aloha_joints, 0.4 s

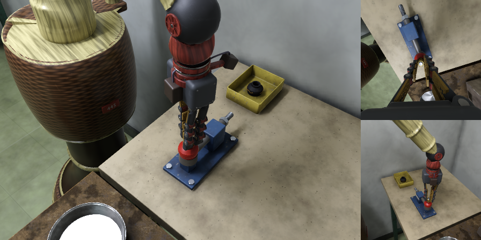R joints 1 8 34 95 1 43 99, 558 -5 128, -1 1 -100, 98 -18 -1, 18. Torso joints 269. Camera 886 -322 665, -51 45 -73, 66 75 0
[0.015, 0.139, 0.588, 1.660, 0.011, 0.755, 1.725, 0.14, 0.269]

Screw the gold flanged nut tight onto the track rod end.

[0.016, 0.139, 0.588, 1.663, 0.009, 0.751, 2.641, 0.23, 0.269]
